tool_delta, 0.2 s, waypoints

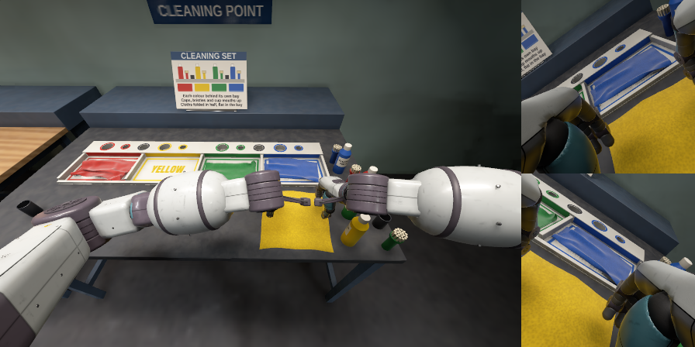R 217 545 372, 0 100 1, 4 -1 100, 45, tips 21 25 153, 30 91 155, 5 90 155. L 33 544 376, 0 100 0, -3 0 -100, 44, tips 21 -26 153, 30 -90 155, 6 -91 154. Base. Head 0 46. Camera 634, 0 72 70, 100 0 0

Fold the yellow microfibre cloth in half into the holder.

R499497524500500500501t500500500i500500500m500500500 L501501524500500501501t500500500i500500500m500500500 B500500500 E500500
